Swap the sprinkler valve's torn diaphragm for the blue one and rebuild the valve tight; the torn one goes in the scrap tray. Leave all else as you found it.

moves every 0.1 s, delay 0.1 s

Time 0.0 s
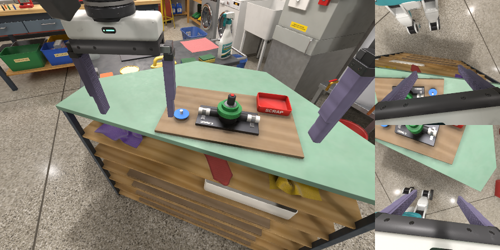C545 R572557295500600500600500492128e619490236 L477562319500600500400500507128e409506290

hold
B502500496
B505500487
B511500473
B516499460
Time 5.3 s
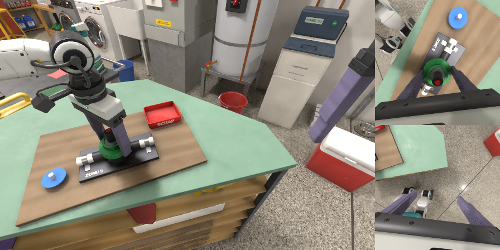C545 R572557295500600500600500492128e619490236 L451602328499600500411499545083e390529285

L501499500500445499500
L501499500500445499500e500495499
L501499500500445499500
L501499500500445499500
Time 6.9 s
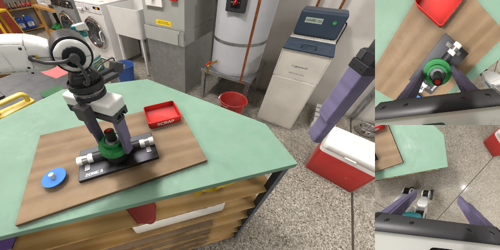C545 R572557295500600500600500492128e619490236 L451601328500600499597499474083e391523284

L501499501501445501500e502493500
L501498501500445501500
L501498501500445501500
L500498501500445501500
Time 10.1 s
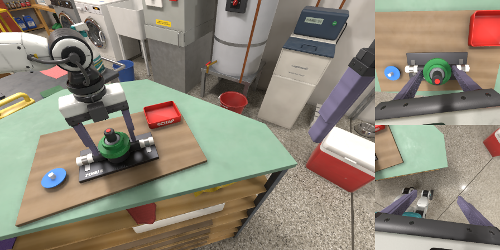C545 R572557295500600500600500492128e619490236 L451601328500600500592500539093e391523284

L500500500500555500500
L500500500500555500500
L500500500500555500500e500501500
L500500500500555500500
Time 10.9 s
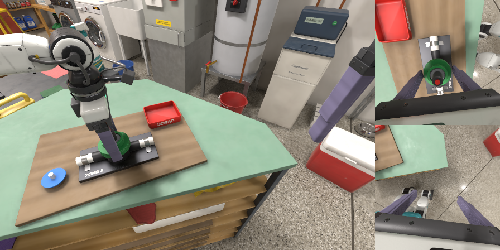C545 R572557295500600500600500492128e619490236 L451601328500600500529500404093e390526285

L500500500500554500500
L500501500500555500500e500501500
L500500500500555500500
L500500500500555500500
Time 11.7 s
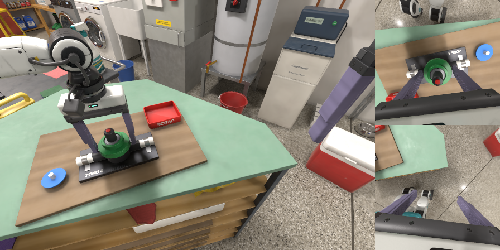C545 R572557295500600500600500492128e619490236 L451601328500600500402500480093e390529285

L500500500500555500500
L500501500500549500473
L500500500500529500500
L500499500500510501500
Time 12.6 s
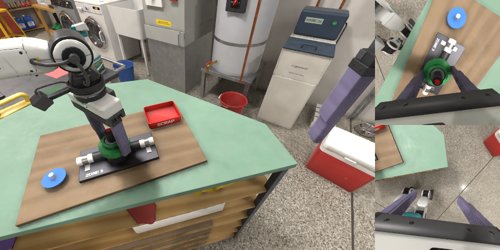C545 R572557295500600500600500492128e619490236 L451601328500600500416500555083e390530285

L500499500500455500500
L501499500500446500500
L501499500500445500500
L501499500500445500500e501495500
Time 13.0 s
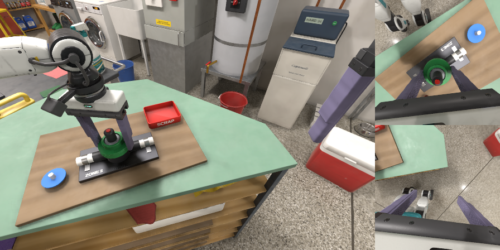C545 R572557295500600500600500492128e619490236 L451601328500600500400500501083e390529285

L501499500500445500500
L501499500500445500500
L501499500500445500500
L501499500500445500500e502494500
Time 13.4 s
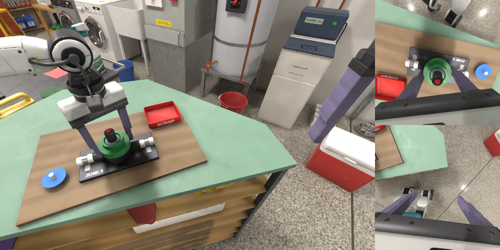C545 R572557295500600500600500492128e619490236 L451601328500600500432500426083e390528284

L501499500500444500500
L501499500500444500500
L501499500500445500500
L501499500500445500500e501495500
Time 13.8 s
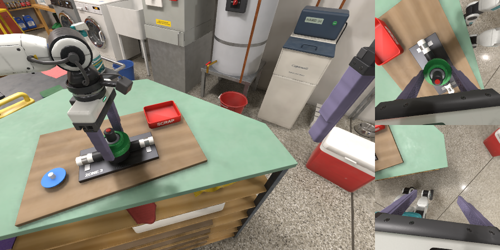C545 R572557295500600500600500492128e619490236 L451601328500600500510500400083e390526284

L501499500500445500500
L501499500500445500500
L501499500500445499500
L501499500500445499500e501494499
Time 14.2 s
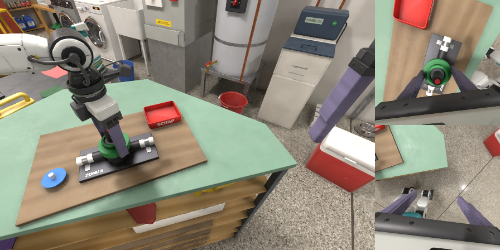C545 R572557295500600500600500492128e619490236 L451601328500600500580500440083e391525284

L501499500500445500500
L501499500500444499500
L501498500500444499500
L501498500500445499500
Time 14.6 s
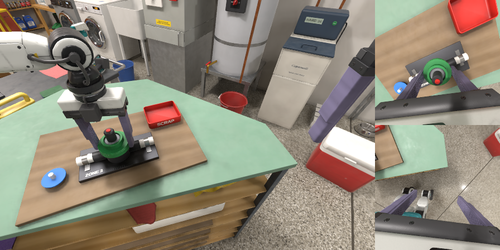C545 R572557295500600500600500492128e619490236 L451601328500600500598500520083e391523284

L501498500500445500500e501494499
L501498500500445500500
L500498500501445500500
L500498500501445500500e501493499
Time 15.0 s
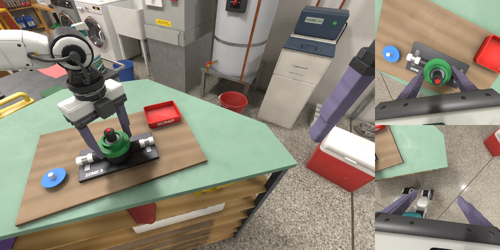C545 R572557295500600500600500492128e619490236 L451600328500600500551501586083e392521284

L500498500501450500500
L500498500501470500500
L500498500501490500500
hold
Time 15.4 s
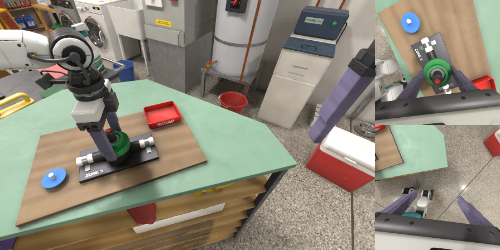C545 R572557295500600500600500492128e619490236 L451601328500600500486500599083e392519284

hold
L500500500500500500500
hold
hold
hold
L500500500500500500510
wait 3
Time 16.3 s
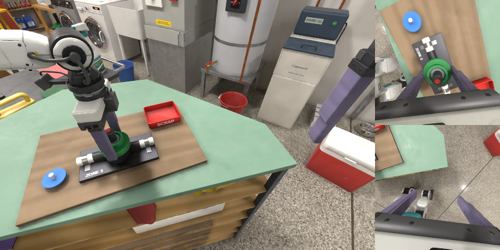C545 R572557295500600500600500492128e619490236 L451601328500600499485500599083e392519284

hold
hold
L500500499500503500500
L500499500501521500500
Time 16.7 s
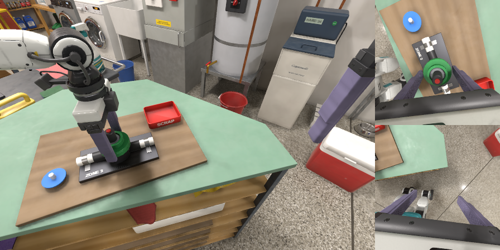C545 R572557295500600500600500492128e619490236 L451601328500600500486500599093e392519284

L500499500501542500500
L500499500500553500500
L500500500500555500500e500503501
L500501500500555500500
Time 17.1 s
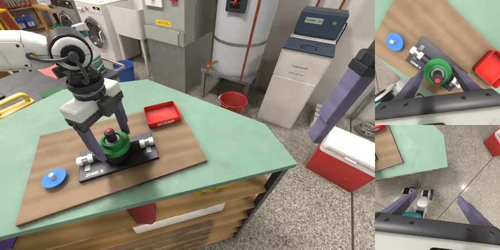C545 R572557295500600500600500492128e619490236 L451600328500600500547500588093e391521284

L500500500500555500500
L500500500500555500500
L500500500500555500500e500501500
L500500500500555500500
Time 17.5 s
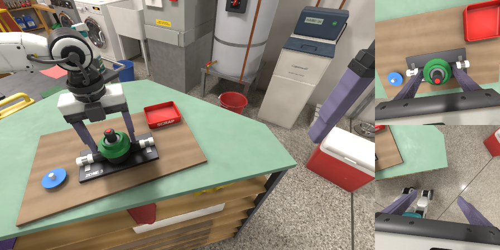C545 R572557295500600500600500492128e619490236 L451601328500600500597500525093e391523284

L500500500500555500500
L500500500500555500500
L500500500500555500500
L500500500500555500500e499503500
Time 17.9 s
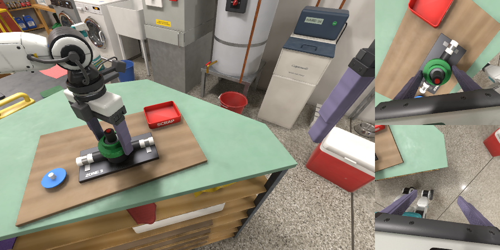C545 R572557295500600500600500492128e619490236 L451600328500600500583500445093e390524284

L500500501500555500500
L500500500500555500500
L500501500500555500500e500501500
L500500500500555500500
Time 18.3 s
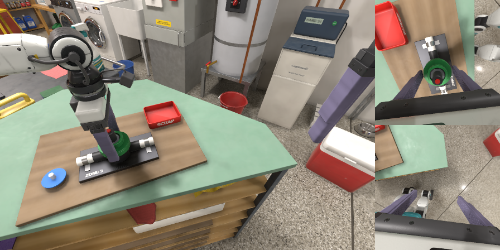C545 R572557295500600500600500492128e619490236 L451601328500600500515500401093e390526285

L500499500500556500500
L500500500500555500500
L500501500500555500500e500500500
L500501500500555500500
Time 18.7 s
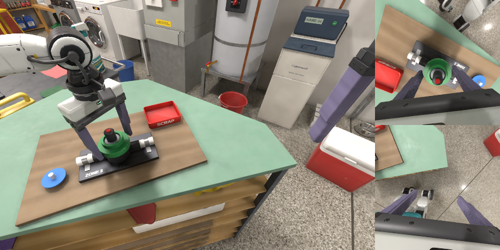C545 R572557295500600500600500492128e619490236 L451600328500600500437500423093e390527284

L500500500500555500500
L499500500500555501500
L500500500500555500500
L501500500500555500500e501501501
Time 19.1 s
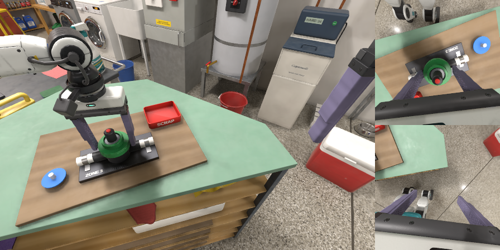C545 R572557295500600500600500492128e619490236 L451601328500600500400500495093e390528285

L500500500500553500473
L500500500500534500500
L499500500500513500500
L500500500
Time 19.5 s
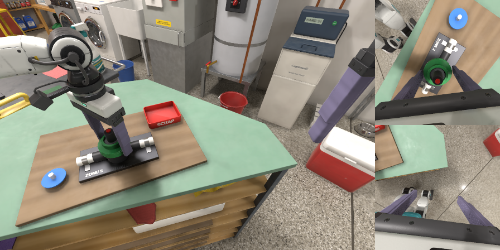C545 R572557295500600500600500492128e619490236 L451601328500600500416500554093e390529285

hold
hold
L500500500500497500500
L500500500500479500500
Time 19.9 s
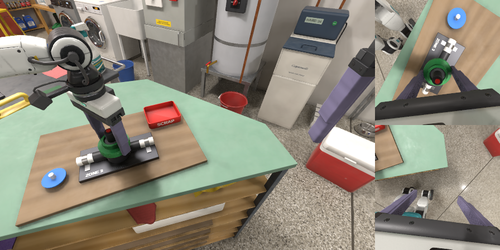C545 R572557295500600500600500492128e619490236 L451601328500600500416500554083e390529285

L500500500500458500500e501496500
L500500500500448500500
L500500500500446500500
L501499500500446500500
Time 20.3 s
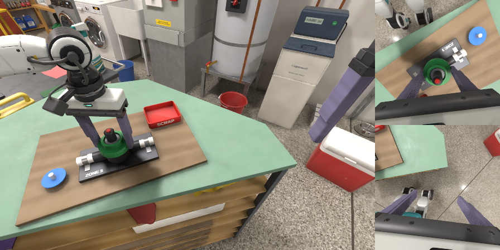C545 R572557295500600500600500492128e619490236 L451600328500600500400500495083e390528284

L501499500500446500500e502495501
L501499500500446500500
L501499500500446500500
L501499500500446500500
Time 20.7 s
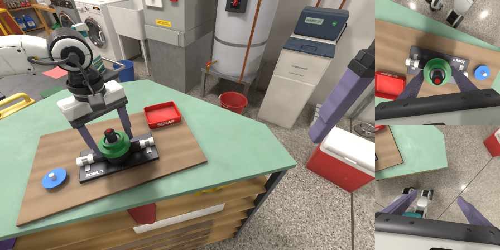C545 R572557295500600500600500493128e619490236 L451601328500600500435500424083e390527284

L501499500500446500500e501496500
L501499500500446500500
L501499500500446500500
L501499500500446499500e501494499
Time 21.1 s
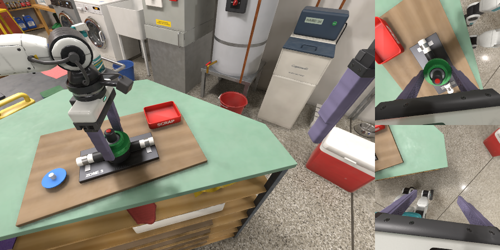C545 R572557295500600500600500492128e619490236 L451601328500600500512500401083e390526284

L501498500500446499500
L501498500500445500500
L501498500500445499500
L501498500500446499500
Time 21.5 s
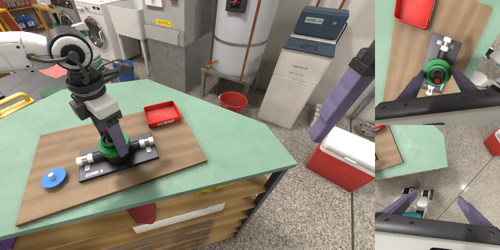C545 R572557295500600500600500492128e619490236 L451600328500600500581500441083e391524284

L501498500500446499500e500496499
L501498500500446499500
L501498500500446499500
L501498500500446499500e501494499
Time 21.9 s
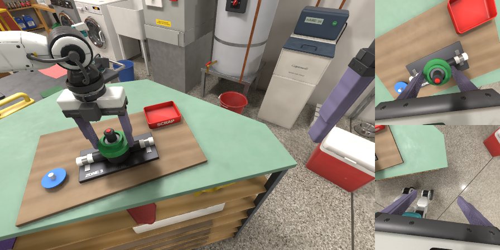C545 R572557295500600500600500492128e619490236 L451600328500600500598500519083e391523284

L501498500500446499500
L500498500500446500500
L500497500500446500500
L500497500501446500500e500494498
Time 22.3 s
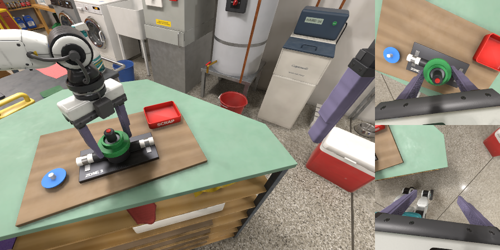C545 R572557295500600500600500492128e619490236 L451600328500600500553501584083e391521284

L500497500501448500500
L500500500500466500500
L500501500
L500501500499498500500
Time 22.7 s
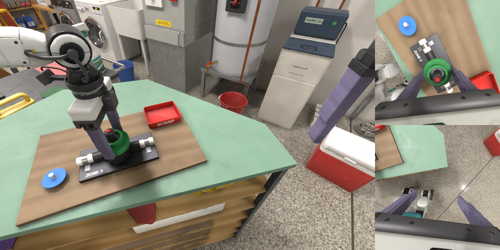C545 R572557295500600500600500492128e619490236 L451599328500600500496500600083e391519284

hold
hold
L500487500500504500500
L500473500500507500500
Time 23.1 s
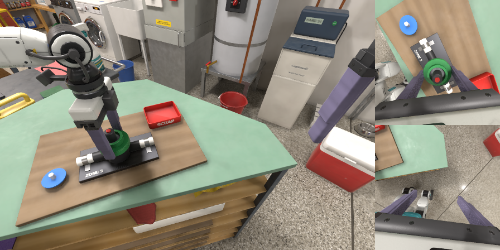C545 R572557295500600500600500492128e619490236 L451599328500600499496501600083e392520284

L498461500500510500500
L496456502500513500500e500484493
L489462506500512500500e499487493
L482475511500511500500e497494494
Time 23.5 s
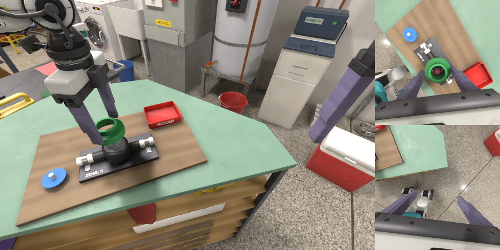C545 R572557295500600500600500492128e619490236 L450582329500600500513500599079e391515282

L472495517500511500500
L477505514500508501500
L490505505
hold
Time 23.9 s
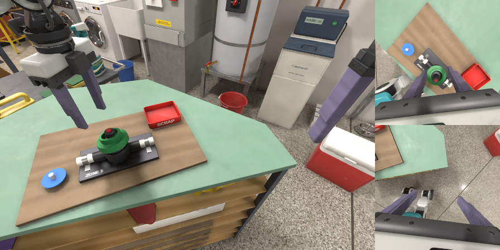C545 R572557295500600500600500492128e619490236 L441579334500600500526500597066e390515279

L501500500500500500540
L505505498497500497500
L513514494492500492500
L518520492489500489500
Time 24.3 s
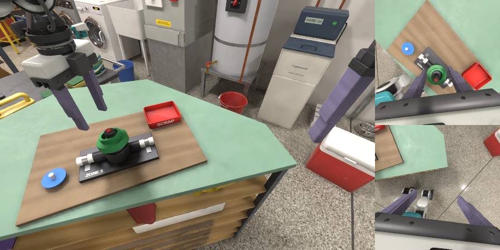C545 R572557295500600500600500492128e619490236 L442581333503600496526503597078e389515280

L519521491488500488500
L514515493492500491500
L506507497497500496500
hold
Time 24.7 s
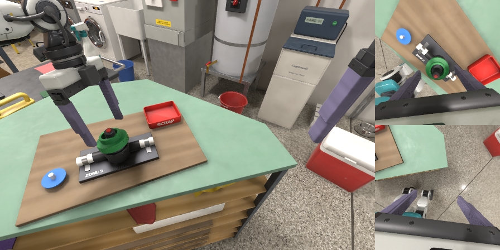C545 R572557295500600500600500492128e619490236 L449588330517597482527513595106e390521283

hold
L500501500
L502507498
L503514496499500500500
L504518495
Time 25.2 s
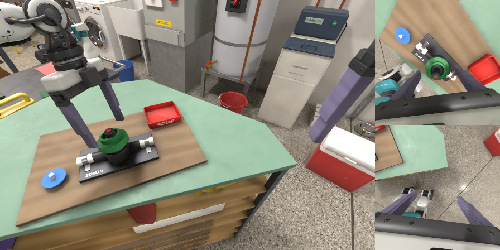C545 R572557295500600500600500492128e619490236 L449590330518597482527512596106e390522283

L505518496
L503513497
L502508498
hold
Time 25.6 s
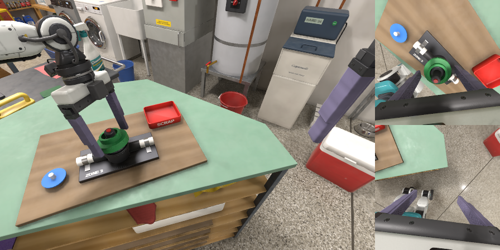C545 R572557295500600500600500492128e619490236 L451597328518597482527513595106e390524284

L500501500
L500500500500500500460
hold
hold
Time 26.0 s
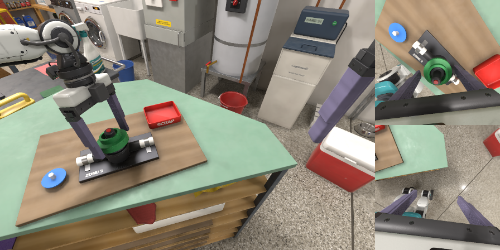C545 R572557295500600500600500492128e619490236 L451598328518597482527513595106e390525284

hold
hold
hold
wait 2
L500495500505500505500
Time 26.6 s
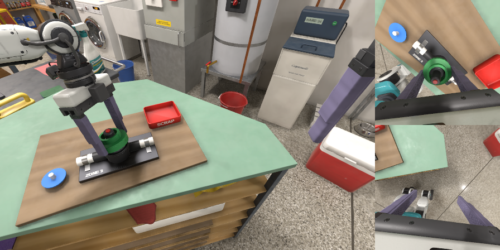C545 R572557295500600500600500492128e619490236 L451598328518597481527513595083e390525284

L500489500511501510500
L500487500513501512500
L500488500511501511500
L499492500506501506500
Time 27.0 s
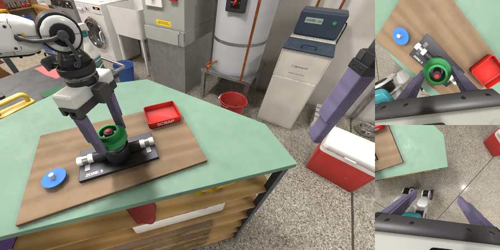C545 R572557295500600500600500492128e619490236 L451594328504600497527502596083e390520283

L500497500502500502500
hold
hold
L500489500500502500500
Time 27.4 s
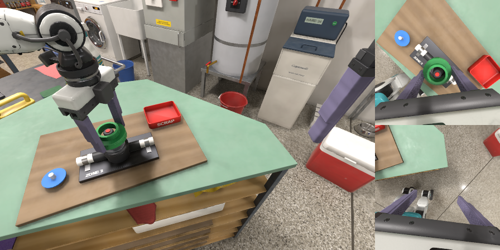C545 R572557295500600500600500492128e619490236 L451592328500600500527500596083e391518283

L499478500500504500500e502489497
L495470502500505500500
L491468505499506500500
L482478511499507500500
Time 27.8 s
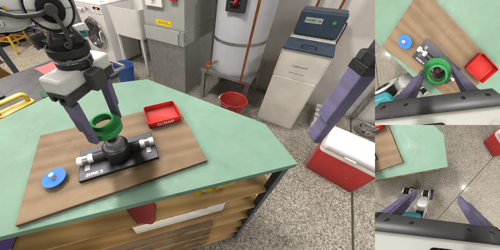C545 R572557295500600500600500492128e619490236 L450582329500600500533500594083e391515281

L474493516500507500500
L468507519500507500500
L464517522500507501500
L462523523501508501500
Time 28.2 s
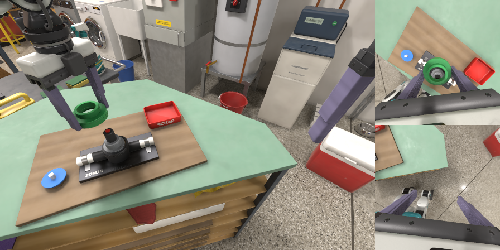C545 R572557295500600500600500492128e619490236 L438581336500600499543501590083e389516280

L463525522501509500500
L468530519501508500500
L473536516501508501500e498512502
L481541512501508501500
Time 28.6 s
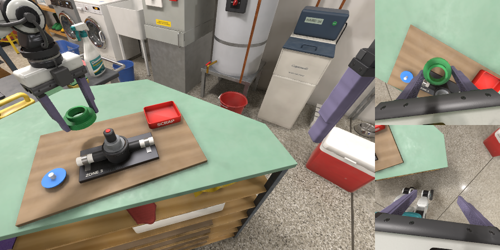C545 R572557295500600500600500492128e619490236 L423593345500600499554500584083e386522280

L490541507501508500500
L496536503500507500500
L498527501500505500500
L500517500
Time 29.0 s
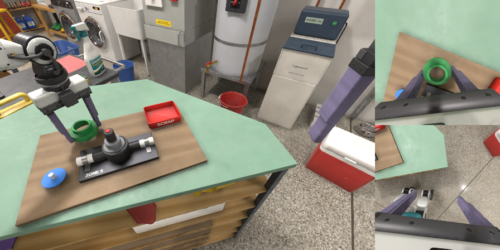C545 R572557295500600500600500492128e619490236 L419609347500600499563501578083e386528281

L501508500
L501502500
hold
hold
L500500500501500500512
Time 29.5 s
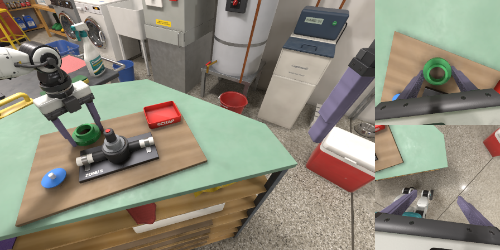C545 R572557295500600500600500492128e619490236 L419613347500600500564500577083e386530282

hold
L500500500500500500500
hold
hold
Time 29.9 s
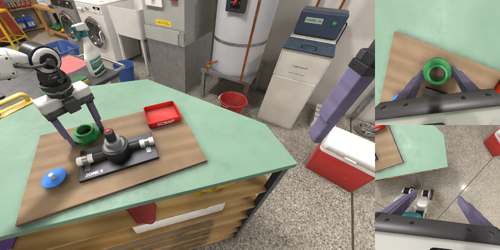C545 R572557295500600500600500492128e619490236 L419613348500600500564500577095e386530281

hold
L500498500
L500489500
L500477500
L500465500
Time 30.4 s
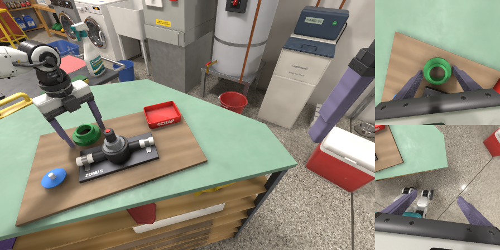C545 R572557295500600500600500492128e619490236 L419611347500600500564500577095e386530281

L501457499
L507455496e502481497
L514458491499500500460
L524468485499500500460
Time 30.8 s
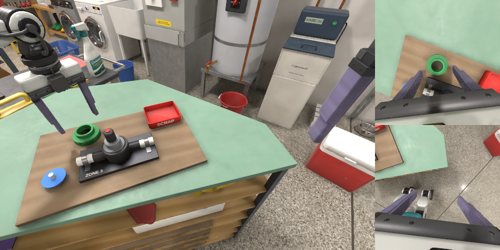C545 R572557295500600500600500492128e619490236 L420594347500600501564499577095e386523279

L533478480500500500460
L539487476
L542493475499500500460
L541498476499500500479
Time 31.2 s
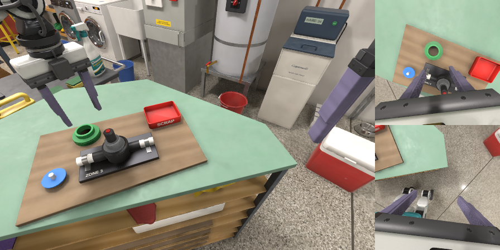C545 R572557295500600500600500492128e619490236 L433583339500600501564499577063e387518279

L537499478e510491506
L528502483
L518504489
L509504495
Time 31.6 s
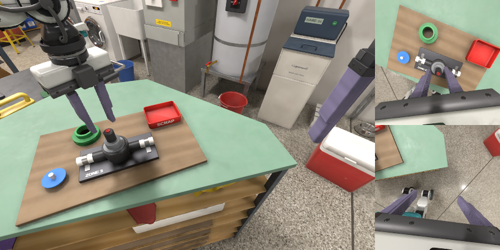C545 R572557295500600500600500492128e619490236 L449582329499600501564500577042e391515281

hold
L500500499
hold
L500501500
L499508500
